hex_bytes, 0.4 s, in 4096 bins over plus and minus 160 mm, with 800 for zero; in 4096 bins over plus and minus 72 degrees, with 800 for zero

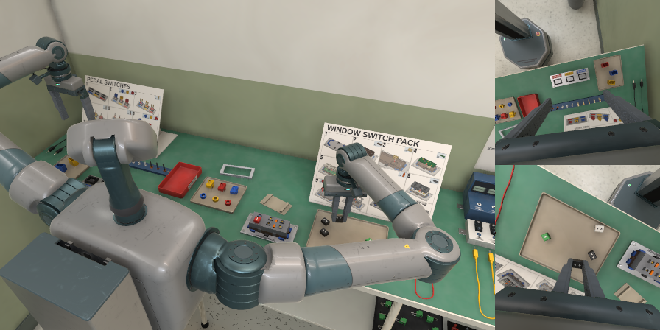R 283 915 813, 0 100 0, -100 0 6, 24. L -625 691 1096, 0 100 0, -91 0 42, 128. Base. Camera 992, -2 64 77, 100 3 0

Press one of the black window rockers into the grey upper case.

7F0C9577D8038038E3E257FF805803800800800000800800800
